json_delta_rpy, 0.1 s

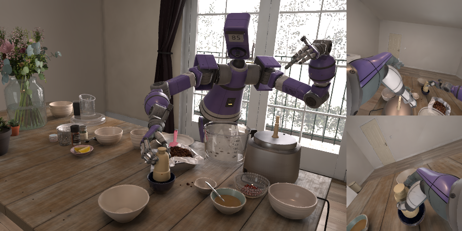R 713 -508 133, 71 39 -59, 48 -88 0, 40, tips 15 18 124, 21 72 125, 4 74 126, -12 71 122. L 538 50 454, 3 -80 -59, -87 27 -41, 96, tips 15 12 123, 21 -106 124, 4 -106 125, -13 -107 122. Camera 1590 -619 539, -95 16 -28, 16 99 3

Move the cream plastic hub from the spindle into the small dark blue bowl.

{"right": {"position": {"x": 0.0, "y": 0.4, "z": -9.6}, "rotation": {"roll": -0.1, "pitch": 0.2, "yaw": 0.0}, "grip": 0.26}}
